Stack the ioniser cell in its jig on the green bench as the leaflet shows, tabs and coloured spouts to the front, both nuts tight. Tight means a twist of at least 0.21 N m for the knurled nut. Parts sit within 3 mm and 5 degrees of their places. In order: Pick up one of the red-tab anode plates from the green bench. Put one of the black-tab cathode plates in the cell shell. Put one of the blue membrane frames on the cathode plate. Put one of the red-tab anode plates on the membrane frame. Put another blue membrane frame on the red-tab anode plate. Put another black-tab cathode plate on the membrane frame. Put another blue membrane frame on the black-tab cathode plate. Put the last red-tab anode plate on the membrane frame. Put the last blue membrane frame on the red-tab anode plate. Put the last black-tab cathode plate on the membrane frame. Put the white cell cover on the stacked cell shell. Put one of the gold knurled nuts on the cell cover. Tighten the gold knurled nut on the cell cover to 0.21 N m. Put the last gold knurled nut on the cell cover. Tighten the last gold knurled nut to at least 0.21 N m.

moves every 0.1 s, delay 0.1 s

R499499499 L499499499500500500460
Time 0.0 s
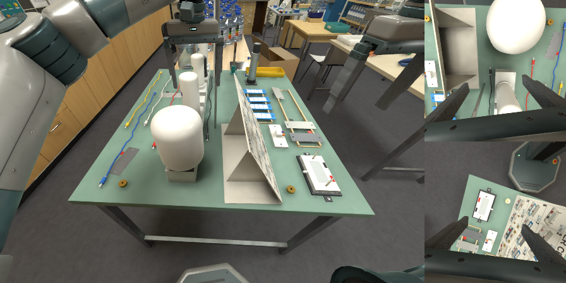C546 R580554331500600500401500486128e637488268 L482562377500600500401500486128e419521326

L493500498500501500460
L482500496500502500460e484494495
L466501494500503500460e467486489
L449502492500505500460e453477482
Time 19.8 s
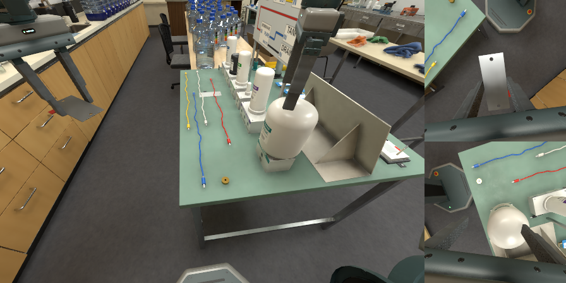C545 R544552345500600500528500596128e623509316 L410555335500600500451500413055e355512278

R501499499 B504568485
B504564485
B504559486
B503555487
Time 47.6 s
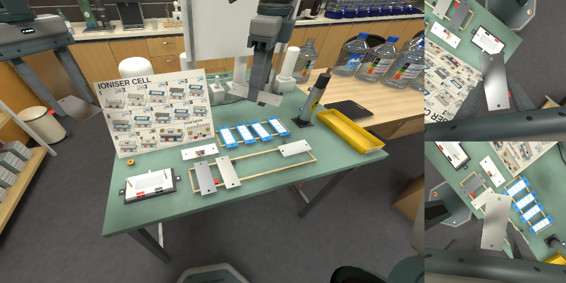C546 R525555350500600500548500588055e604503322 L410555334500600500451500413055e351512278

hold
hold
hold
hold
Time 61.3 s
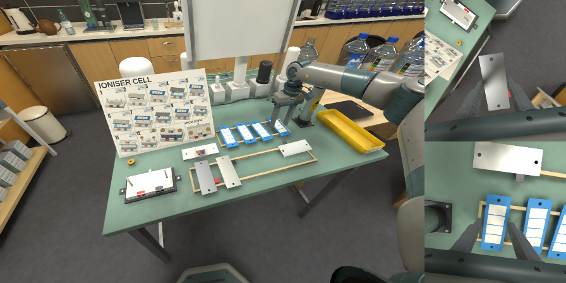C546 R576627404500600500404500472065e615548329 L361555327500600500451500413055e337520252

hold
hold
R500499499500500500479
hold
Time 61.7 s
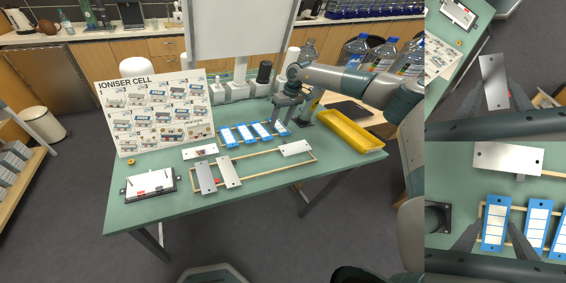C546 R576628405500600500404500472057e615549329 L361555327500600500451500413055e337520252

hold
hold
R500497499
R500489499500501500500
R499477498500503500500
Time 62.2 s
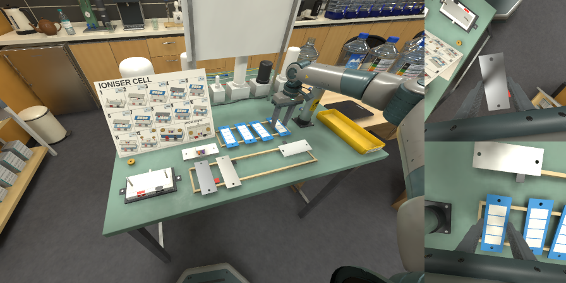C546 R576627404500600500404500472055e615549329 L361555327500600500451500413055e337520252

R494461495500508500500
R486449491500514500500
R471449482500520500500
R457457474500523500500e494476502
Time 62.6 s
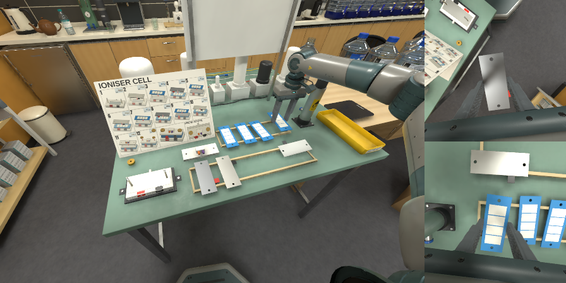C546 R573615403500600500401500484055e616543328 L361555327500600500451500413055e337520252

R445472467499523500500e491482504
R438484463499522500500e487486507
R435492461499521500500e484490509
R434496459499520501500e481492511
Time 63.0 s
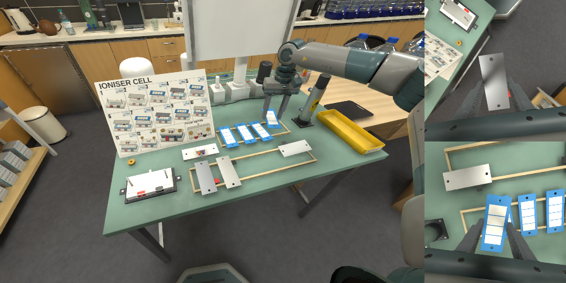C546 R556608393501600500400501507055e613538330 L361555328500600500451500413055e337520252

R433497459500520501500
R433498459500519501500
R432498459500520501500
R433498459499520501500
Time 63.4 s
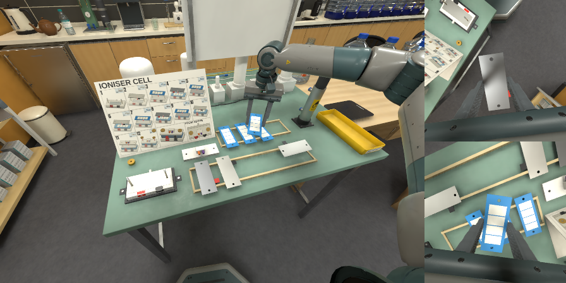C546 R535608381501600501404500528055e606535333 L361555327500600500451500413055e337520253

R432498459499520501500
R433499459499520501500e458492518
R433499459500519500500
R433499459500519500500
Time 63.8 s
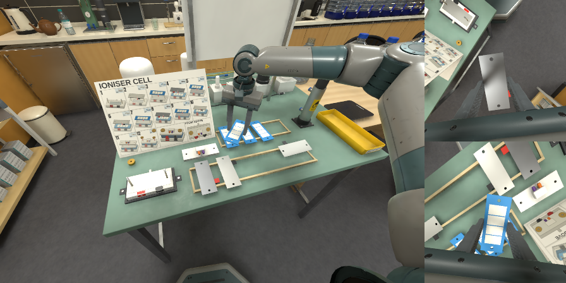C546 R515608368500600500412500547055e594533339 L361555327500600500451500413055e337520252

R433498459500519501500
R433498459500520501500
R434498459500520501500e441493513
R434498459500520501500e439490510
